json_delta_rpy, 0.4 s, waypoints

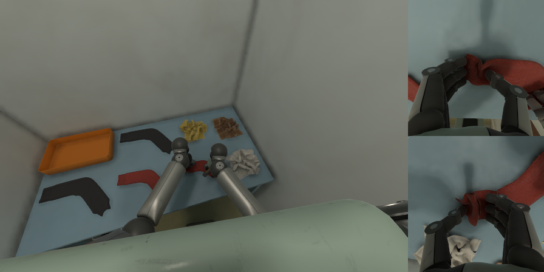R 439 -122 821, 2 1 -100, 74 67 2, 36, tips 0 -27 145, 23 26 146, 0 26 146, -23 26 146. L 489 43 821, -1 1 -100, 8 -100 -1, 35, tips 0 27 145, 23 -26 146, 0 -26 146, -23 -26 146. Base. Head -9 54. Camera 126 -11 1624, 57 -9 -81, -15 -99 0

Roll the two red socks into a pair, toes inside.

{"right": {"position": {"x": -0.1, "y": 0.0, "z": -1.7}, "rotation": {"roll": 0.0, "pitch": -0.1, "yaw": 0.0}, "grip": 0.29, "thumb": {"thumb_x": 0.0, "thumb_y": -0.2, "thumb_z": -0.1}, "index": {"index_x": 0.0, "index_y": -0.4, "index_z": -0.1}, "middle": {"middle_x": 0.0, "middle_y": -0.6, "middle_z": -0.1}, "ring": {"ring_x": 0.0, "ring_y": -0.8, "ring_z": -0.1}}, "left": {"position": {"x": 0.0, "y": -0.1, "z": -1.7}, "rotation": {"roll": 0.0, "pitch": -0.1, "yaw": 0.0}, "thumb": {"thumb_x": 0.0, "thumb_y": 0.2, "thumb_z": -0.1}, "index": {"index_x": 0.0, "index_y": -0.1, "index_z": -0.1}, "middle": {"middle_x": 0.0, "middle_y": 0.4, "middle_z": -0.1}, "ring": {"ring_x": 0.0, "ring_y": -0.1, "ring_z": 0.0}}, "base": {"forward": -0.1, "left": 0.0, "turn_left": 0.0}}
